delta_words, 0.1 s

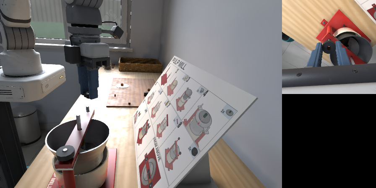R -123 148 383, 0 100 1, 76 1 -65, 27. Base. Camera 1202, 2 36 93, 100 -6 0

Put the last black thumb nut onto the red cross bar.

R away 1 tipaway 0 close 27 B500500500
